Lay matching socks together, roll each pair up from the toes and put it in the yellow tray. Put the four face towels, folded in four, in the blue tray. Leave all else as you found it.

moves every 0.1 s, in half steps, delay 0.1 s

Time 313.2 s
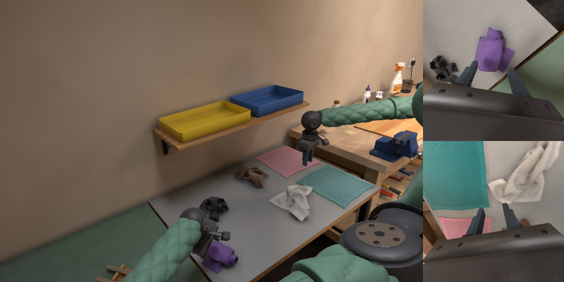C526 R605674536500600500429500430040e731608528 L490694431520592533452539421077e445619291

L513494522474508517511
L513494522474508517500
L513494522475508518511
L513494522475508518500
L511494520476506516500
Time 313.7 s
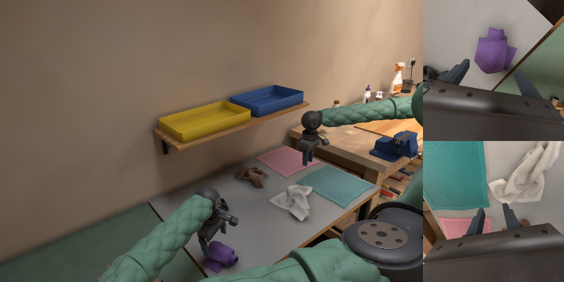C526 R606674536500600500429500430040e731608528 L493693437506599510442511419100e439621315

L508496512485504509500
hold
hold
L500496496500500500500
L501500498500500500505
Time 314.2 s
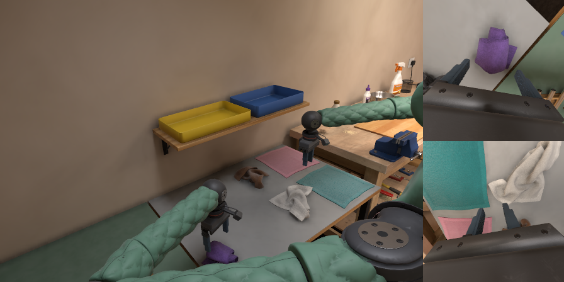C526 R606674536500600500429500430040e731608528 L494693440500600501440501420100e438622327

L502520501
L501542503500500500510
L503550503e501518520
L504550502e501516520
L501540498
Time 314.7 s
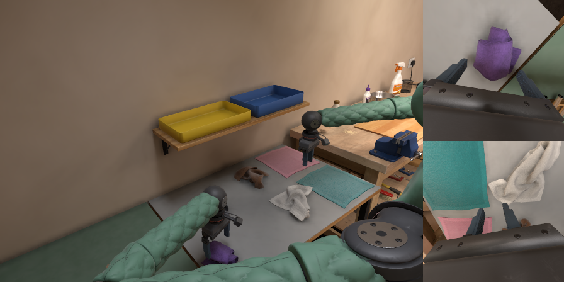C526 R606674536500600500429500430040e731608528 L494701441500600500440500420110e438624329

L501534498
L499528497
L500526496
L496520490
L491516485
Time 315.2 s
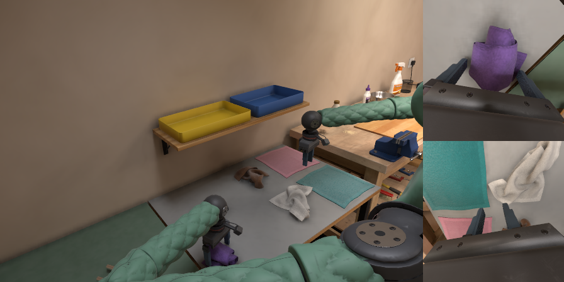C526 R606674536500600500429500430040e731608528 L494710440500600500439500420110e439628330

L492512488
L498512495500500500492
L502506501
L503500503500500500490
L505500504500500500491
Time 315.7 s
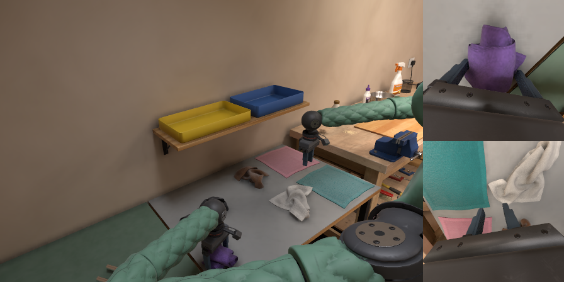C526 R606674536500600500429500430040e731608528 L493713439500600500439500420101e439629328

L505500504500500500490
L505500504503500499492
L507500505503500499490
L507500505
L507500505500500500490
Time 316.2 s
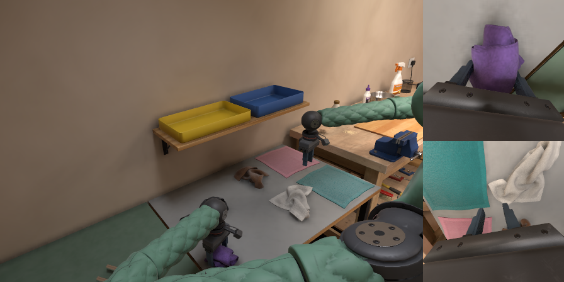C526 R606674536500600500429500430040e731608528 L494713440500600500439500420081e439629330

L505500504
L505500504503500499490
L506498502503500499490
L506498502500500500493
L505498504
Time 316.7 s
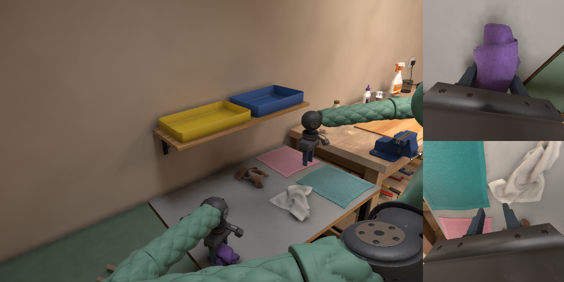C526 R606674536500600500429500430040e731608528 L495713442500600500439500420061e439630332

L505498504500500500490
L506498502503500499492
L506496502503500499490
L504496502
L503496503500500500490
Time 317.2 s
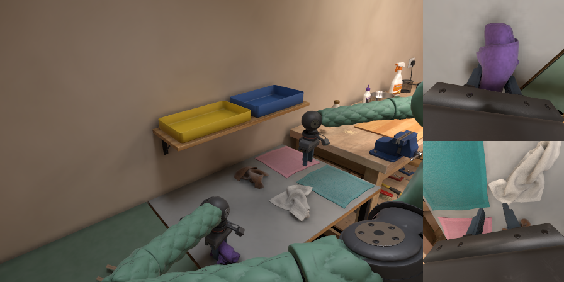C526 R606674536500600500429500430040e731608528 L496713443500600501439501420042e439630333

L503498503
L506498502500500500490
L506496502500500500490
L504496502
hold
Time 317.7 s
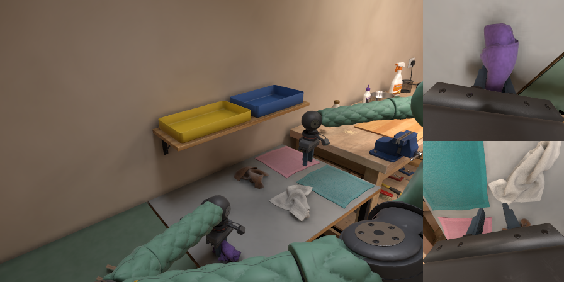C526 R606674536500600500429500430040e731608528 L497713444500600501439501420025e439631335

L501498498500500500490
hold
hold
L500498496500498500490
L500498496500500500490
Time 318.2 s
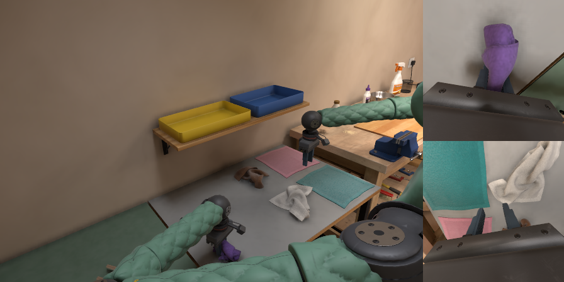C526 R606674536500600500429500430040e731608528 L497713445500600501439501420019e439631335

L501498498500500500491
L501498498500500500491
L500498496500500500491
hold
hold
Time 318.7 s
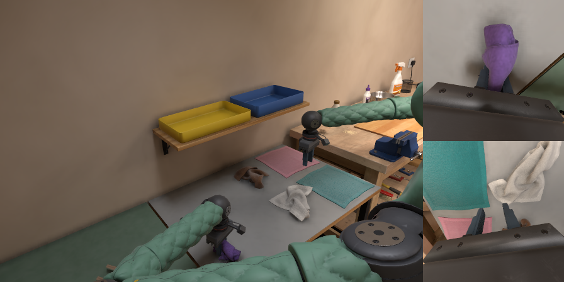C526 R606674536500600500429500430040e731608528 L497713445500600501439501420019e439631335

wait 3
L504492491e500496506
L509488484e500494504
L510484480e500494500
L510484480
L511482479
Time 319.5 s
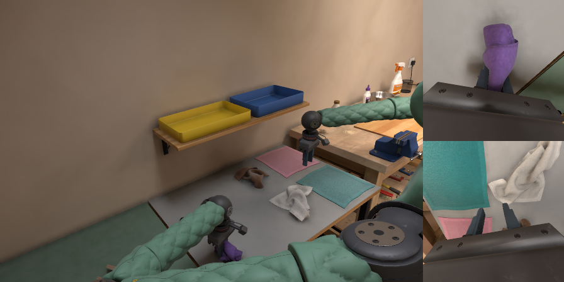C526 R606674536500600500429500430040e732608528 L499712443500600501439501421019e439630334

L512480477
L512478477
L512478477
L509482482
hold
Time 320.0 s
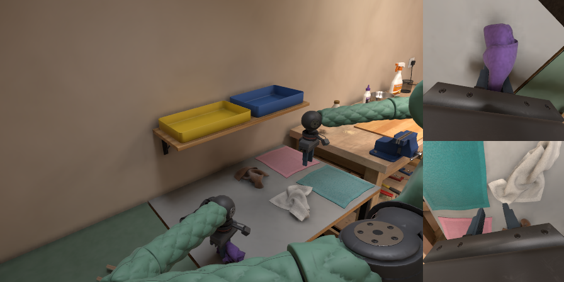C526 R606674536500600500429500430040e732608528 L501709439500600501439501421019e439629332

hold
hold
L509502482
L516514472
L518510466
L517500464
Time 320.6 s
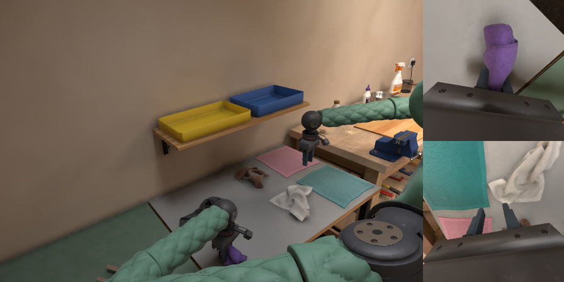C526 R606674536500600500429500430040e732608528 L503712437500600501439501420019e439630330

L519496464
L519496464
L519494464
L519494464e500494494
L521496465
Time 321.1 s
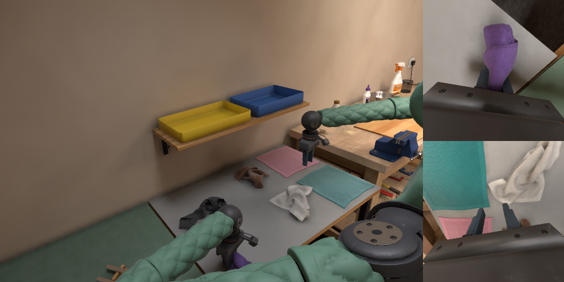C526 R606674536500600500429500430040e732608528 L506712430500600502439501420019e439630326

L521496465
L521496463
L519494464
L519494464
L520494467
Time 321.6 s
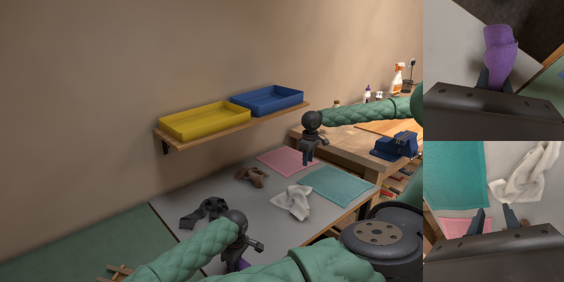C526 R606674536500600500429500430040e732607528 L510713423500600502439501420019e440630322

L514494476
hold
L506496490
hold
L509494489498498499500
L515494480496490498500
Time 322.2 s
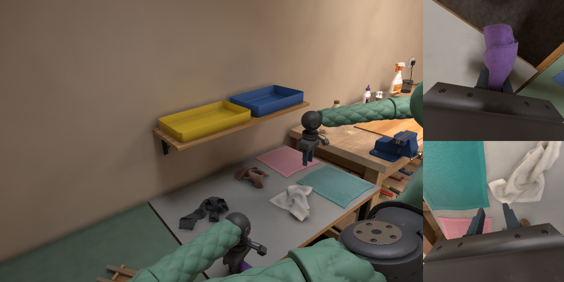C526 R606674536500600500429500430040e732607528 L511713421500600502440501420019e440630319

L520496472495484496500
L522496466493480495500
L522494466493478495500
L522494466493478495500
L522496466496478494500
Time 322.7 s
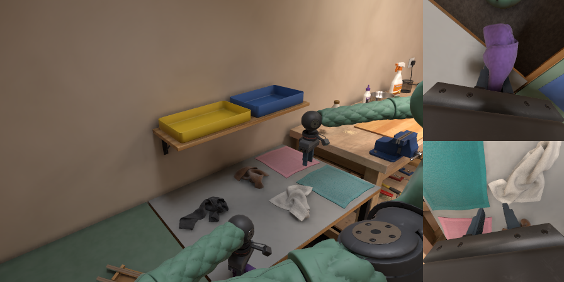C526 R606674536500600500429500430040e732607528 L515713415502600499453500412019e440631317

L525496465496476494500
L525496465493478495500
L524496467492486493500e501498498
L522496468491494490500e499492497
L522496466491498490500e500494496
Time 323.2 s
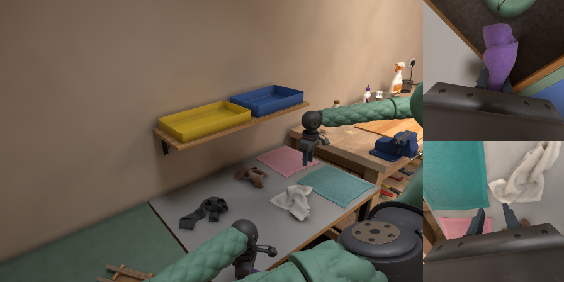C526 R606674536500600500429500430040e732607528 L519713409507600497467499406019e441631314

L522496466490500492500e501502498
L524496467491500490500
L524496469491498490500
L522496466491498490500
L522496466491500490500
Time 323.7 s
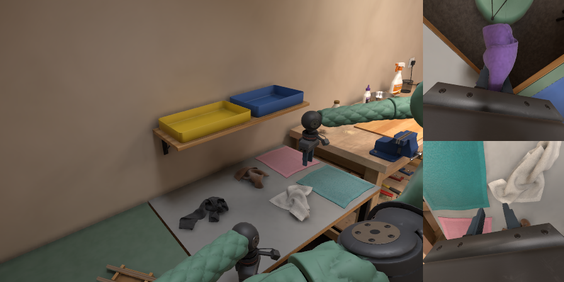C526 R606674536500600500429500430040e732608528 L524713403513599491467496406019e441630311

L521496470491500490500
L523494470492498493500
L524492467490498492500
L525490465491500490500
L523490470
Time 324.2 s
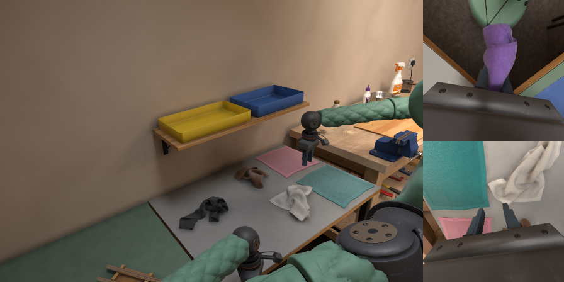C526 R605674537500600500429500430040e732608528 L527713398519597487467494406019e442631308

hold
L504498495498500499491
hold
L497500503498498499500
hold
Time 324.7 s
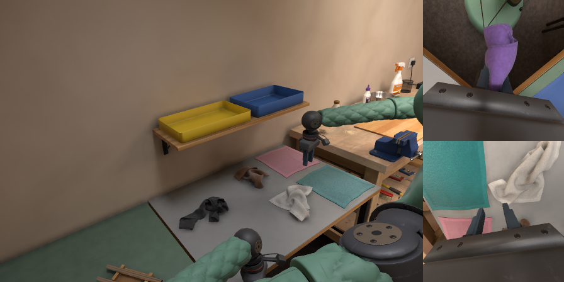C526 R606674536500600500429500430040e731608528 L529712395522596484466492406018e442631306

hold
hold
hold
hold
L491472518503504497500
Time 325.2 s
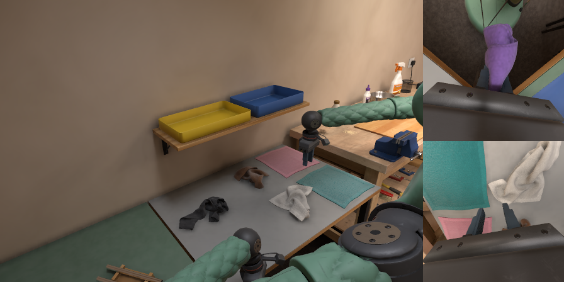C526 R606674536500600500429500430040e731608528 L529712395522596484466492406018e442631306

L480446537508510497500
L475434546509512495500
L476436544509512495500
L479440546507512499500e490474530
L483442547507512505500e488480545
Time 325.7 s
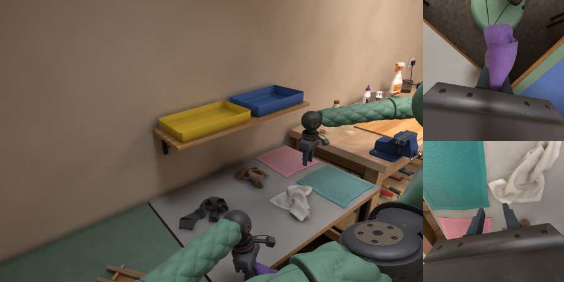C526 R606674536500600500429500430040e731608528 L523699405525596488458500409018e441626307

L484444550505512509500e487484553
L484442550505512509500
L486440550505514509500
L487442549505514509500
L488432551510512506500
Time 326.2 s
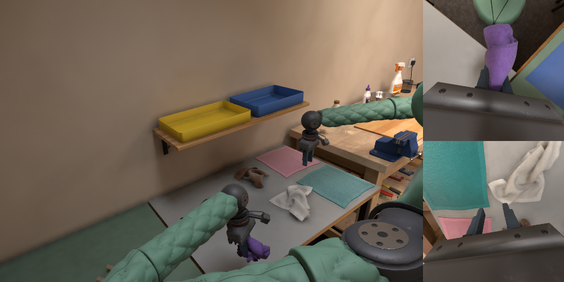C526 R606674536500600500429500430040e731608528 L519684418517598491448501415018e439621319

L488424551516510502500
L490418552519510501500
L489416554519510501500
L491418555519510501500e496470526
L491420555520510499500
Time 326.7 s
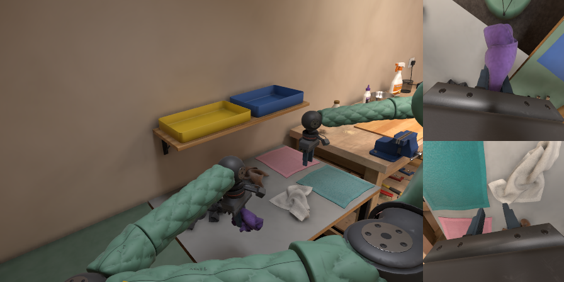C526 R606674536500600500429500430040e731608528 L516664433514599503440511420018e438615327

L492418553519512501500
L490418552519512501500
L490418552522510500500
Re489502506 L491418555520510499500e499478528
L497418555516508498500e499474539
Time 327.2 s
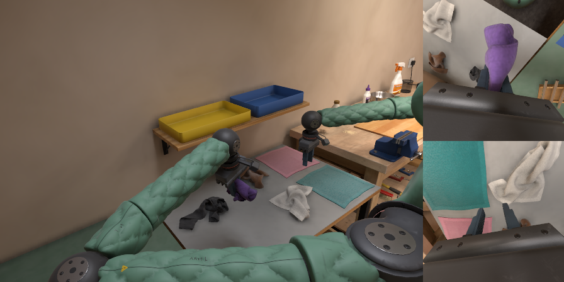C526 R606674536500600500429500430040e731607528 L513643448514597519433524429017e437608332

L505420558514506497500
L507420561514506497500
L507420561512506496500
L506418559512504496500
L506420559512504496500e505480556
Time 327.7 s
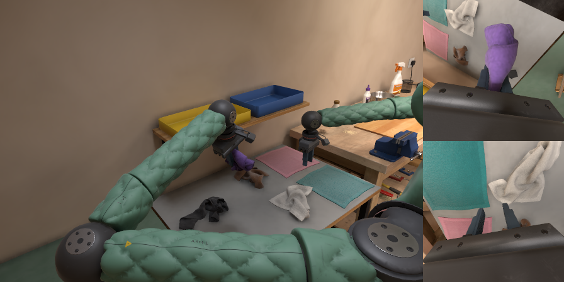C526 R606674536500600500429500430040e731607528 L514622464518594529431533436017e438601344

L507420557513506494500e507478552
L507420557513506494500e509476553
L506418559512504496500
L506418559512504496500
L506420561513504494500
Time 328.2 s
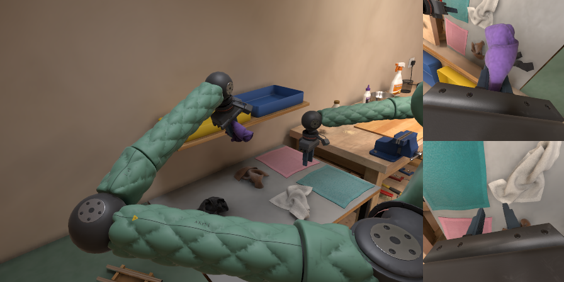C526 R606674536500600500429500430040e731607528 L516601480523590537430542442017e440593357

L506420559513506494500
L507418557512506496500
L507424552512504496500e516480552
L504452532e511488532
Le504498512
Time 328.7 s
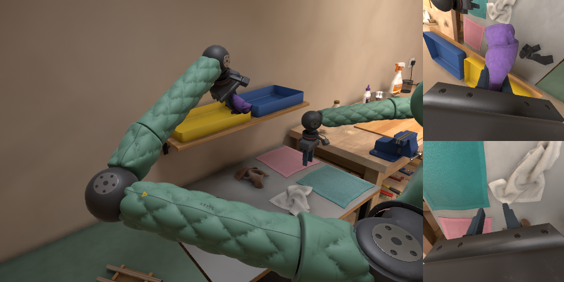C526 R606674536500600500429500430040e731607528 L518582496528585544429549449017e444587371

hold
L498496495503502499500
hold
hold
hold
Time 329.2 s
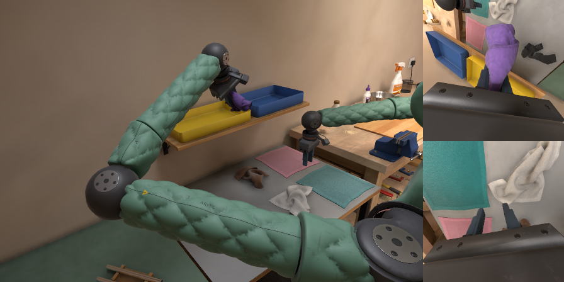C526 R606674536500600500429500430040e731608528 L517581496528585545429550450017e444586372

hold
hold
hold
hold
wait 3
L494498536500504496500
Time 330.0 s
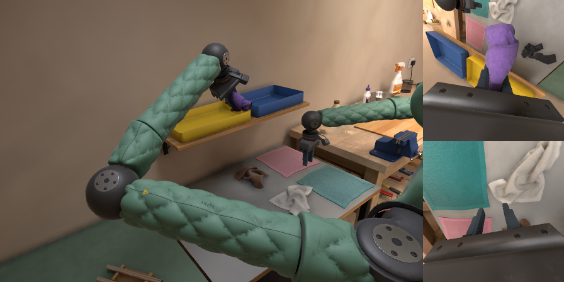C526 R606674536500600500429500430040e732608528 L518581496528585545429550450017e444586372

L489500575497508490500
L486504598494510487500
L487502596494508487500
L488500592496506490500e535512590
L488498592496508488500e539508589
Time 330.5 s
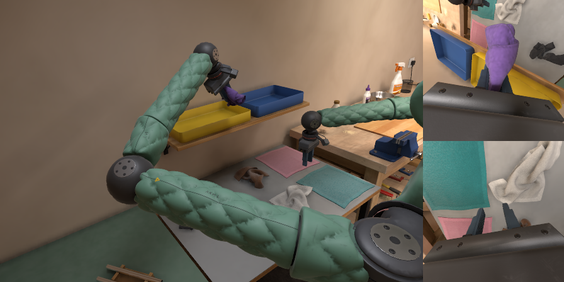C526 R606675537500600500429500430040e731608528 L515582518539584538431554452017e449588388

L487498590496508488500
L487502590497506490500
L491512591501504492500
L495524593
L495532593504500495500e553514582
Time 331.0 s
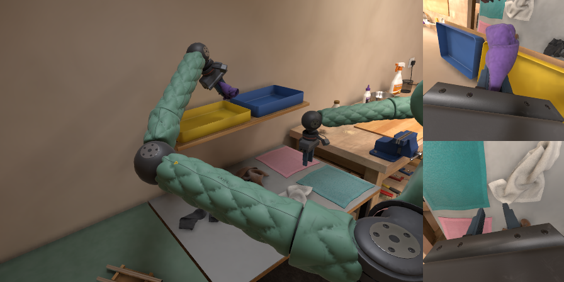C526 R606674536500600500429500430040e731607528 L512585543548581533433558454017e459589409

L496530589
L495528587506498496500
L497532581506500496500
L500540552506500496500
L503546519504498495500
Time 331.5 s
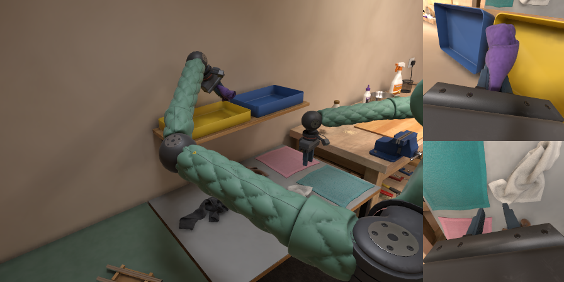C526 R606674536500600500429500430040e731607528 L511594567551579535435562456017e472593427

L502548501504498495500e502536505
L503544497504500495500e504534510
L502526496
hold
hold
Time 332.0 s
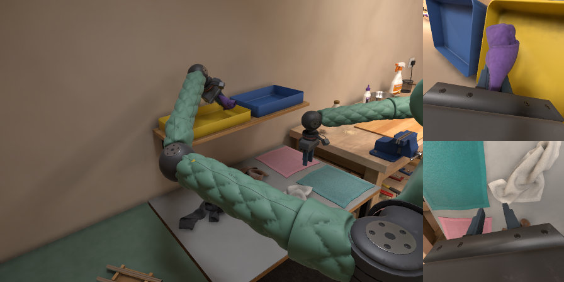C526 R606674536500600500429500430040e731607528 L512605568553576537437565456017e471600427

L502496496
hold
hold
L498496495
L499494493
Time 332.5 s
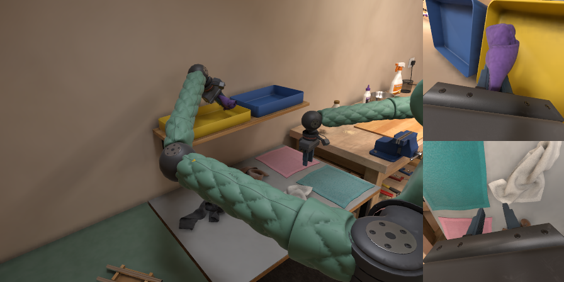C526 R606674536500600500429500430040e731607528 L512605568553576537437564456017e471600427

L499494493
hold
hold
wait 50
L501508498503500499500
L503518499503500497500
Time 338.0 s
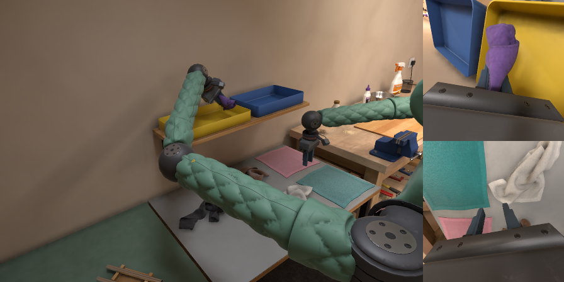C526 R606674536500600500429500430040e731607528 L512605568553576537437564456017e471600426

L503526499
L501524498503500497500
L503522497504500495500
L503522497
L502512496
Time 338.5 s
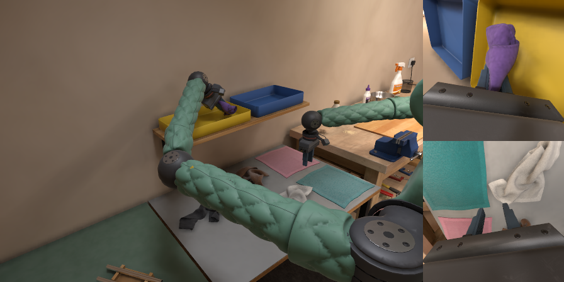C526 R606674536500600500429500430040e731607528 L513612568555574539439567457017e470606425

hold
L502496496
hold
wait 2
L499496497
hold
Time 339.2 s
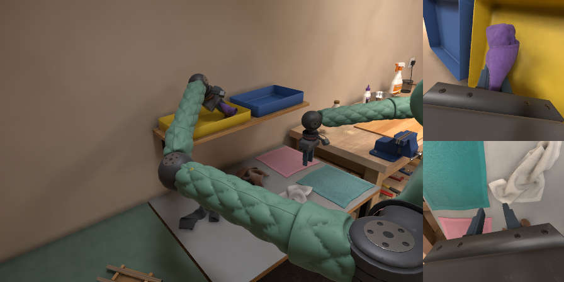C526 R606674536500600500429500430040e731607528 L513614568555574539439567458017e470607425

hold
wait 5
L501494498501500498510
L501492498500500500512
L500492496
L499490493500500500515
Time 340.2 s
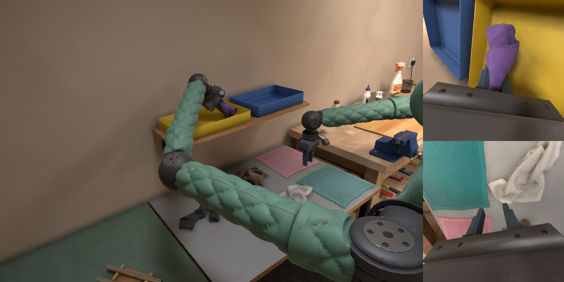C526 R606674536500600500429500430040e731607528 L513613569555574538439567457020e470607426

L498492495
L498490495503500499507
hold
L498492495500500500510
L494490493
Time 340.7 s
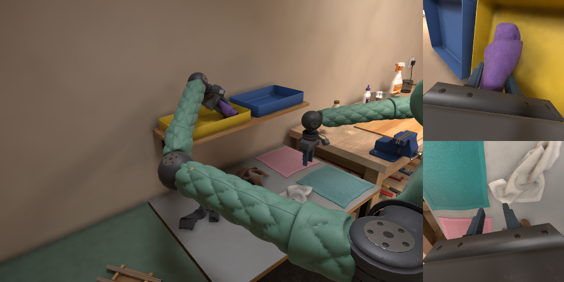C526 R606674536500600500429500430040e731607528 L513612568555574539439567458043e470607425

L491488490500500500511
L488488487
L488488487500500500511e507494509
L486488488
L486488488500500500510
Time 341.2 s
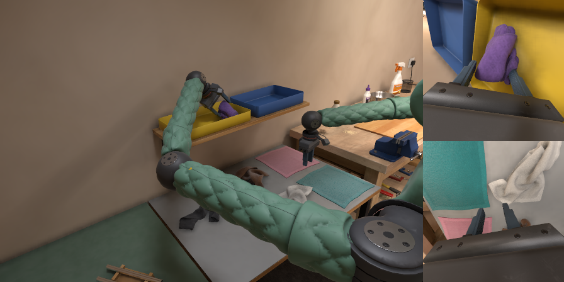C526 R606674536500600500429500430040e731607528 L510610567555574539439567458075e469605424

L487490488
L489488489500500500511
L489488489
L488486487
L484472485498500506500
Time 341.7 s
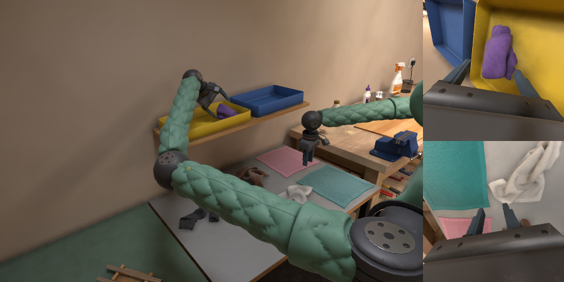C526 R606674536500600500429500430040e732607528 L507608565555574539439567457096e467604422

L483456484494500510500
L483448482490500513500
L483448482490500515497
L488440482485500520500e535432530
L491434479481500525500e545418533
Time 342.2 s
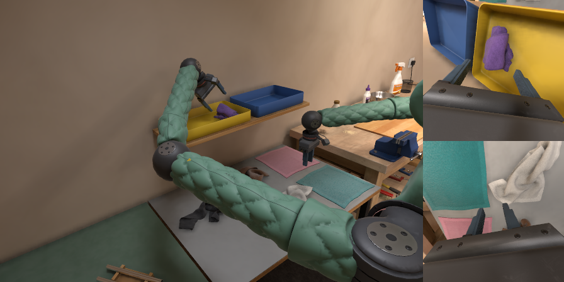C526 R606674536500600500429500430040e732607528 L503598561548581534434559454096e469595422

L494426478479500530500
L496432479482500529500
L498454484488500519500
hold
L495500496499500502497
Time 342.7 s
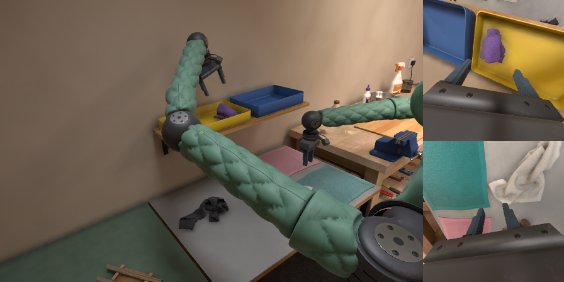C526 R606674536500600500429500430040e731607528 L502582557528594520423535446093e477575427

L497498497500500500500
hold
hold
hold
hold
